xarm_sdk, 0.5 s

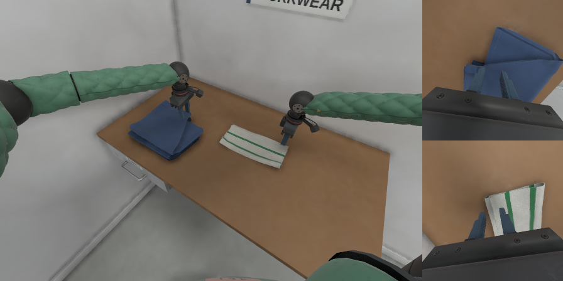R 653 -449 862, 1 0 -100, -73 68 -1, 30. L 847 -17 922, 6 -3 -100, -76 65 -7, 34. Base. Head -10 48. Camera 142 -18 1510, 65 -11 -75, -17 -98 0
right.set_servo_cartesian([653.3, -449.0, 861.7, -179.7, 0.3, -132.7])
right.set_gripper_position(234)
left.set_servo_cartesian([847.4, -17.3, 921.8, -176.2, 0.9, -130.6])
left.set_gripper_position(260)
base.move(0.0, 0.0, 0.0)
head.move(-10.0, 47.9)

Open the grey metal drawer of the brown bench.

right.set_servo_cartesian([620.6, -492.5, 861.7, -179.9, 0.2, -136.8])
left.set_servo_cartesian([847.9, -17.0, 921.5, -176.2, 1.0, -130.6])
base.move(0.0, 0.0, 3.9)
